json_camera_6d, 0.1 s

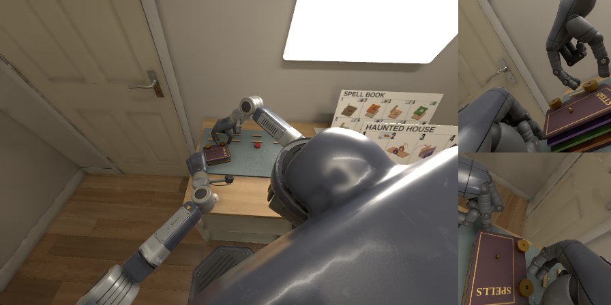R -30 -55 739, 1 62 78, -96 -21 17, 38, tips 15 20 124, 24 73 125, 6 73 125, -10 40 66, -21 39 60. L -120 33 704, -8 -4 100, 30 95 6, 0, tips 21 -44 80, 18 -46 124, 6 -43 74, -10 -40 66, -22 -39 60. Base. Head -41 52. Camera 627, 0 -62 -79
{"right": {"position": [-0.030, -0.055, 0.739], "rotation": [-0.272, 0.755, -0.597, -0.962, -0.209, 0.174], "gripper": 0.038, "thumb": [0.015, 0.020, 0.124], "index": [0.024, 0.073, 0.125], "middle": [0.006, 0.073, 0.125], "ring": [-0.010, 0.040, 0.066], "little": [-0.021, 0.039, 0.060]}, "left": {"position": [-0.120, 0.033, 0.704], "rotation": [0.950, -0.305, 0.065, 0.301, 0.951, 0.064], "gripper": 0.000, "thumb": [0.021, -0.044, 0.080], "index": [0.018, -0.046, 0.124], "middle": [0.006, -0.043, 0.074], "ring": [-0.010, -0.040, 0.066], "little": [-0.022, -0.039, 0.060]}, "base": [0.000, 0.000, 0.000], "head": [-0.720, 0.902]}

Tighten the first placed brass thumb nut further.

{"right": {"position": [-0.030, -0.055, 0.738], "rotation": [0.118, 0.781, -0.614, -0.993, 0.094, -0.072], "gripper": 0.038, "thumb": [0.015, 0.020, 0.124], "index": [0.024, 0.074, 0.125], "middle": [0.006, 0.073, 0.125], "ring": [-0.010, 0.040, 0.065], "little": [-0.021, 0.039, 0.060]}, "left": {"position": [-0.120, 0.032, 0.704], "rotation": [0.950, -0.306, 0.063, 0.302, 0.951, 0.065], "gripper": 0.000, "thumb": [0.021, -0.044, 0.080], "index": [0.017, -0.048, 0.125], "middle": [0.006, -0.043, 0.074], "ring": [-0.010, -0.040, 0.066], "little": [-0.022, -0.039, 0.061]}, "base": [0.000, 0.000, 0.000], "head": [-0.719, 0.902]}
